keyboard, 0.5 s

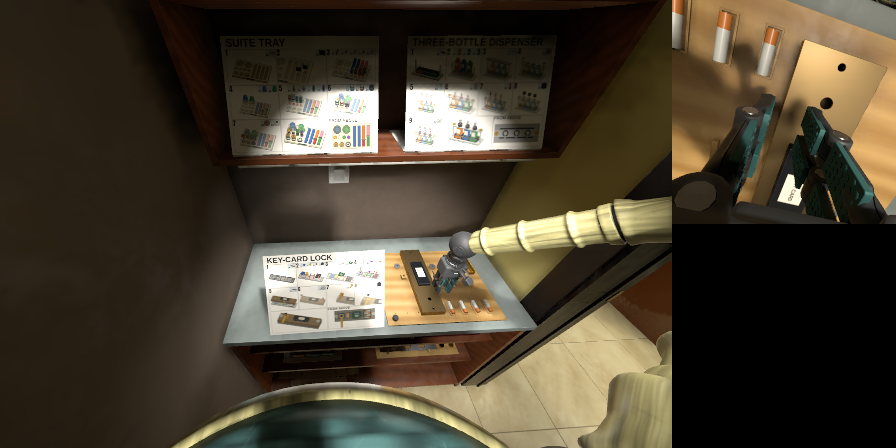R 415 757 510, 0 100 1, -100 0 -6, 28. Base. Camera 844, 0 65 76, 100 0 0

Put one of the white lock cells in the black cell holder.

> d35 f20 s49 B 0 0 0.1
